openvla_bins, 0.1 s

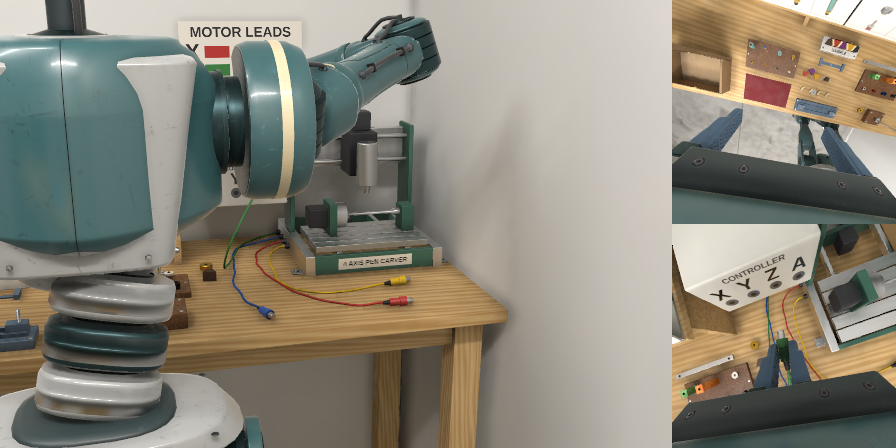R -155 -70 1418, -6 73 68, 99 -3 12, 15. L -759 -214 1064, -1 96 28, 97 -7 25, 110. Base. Camera 499, 1 -96 -28

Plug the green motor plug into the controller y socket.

123 131 136 127 122 127 1 128 128 128 128 128 128 255 128 128 128
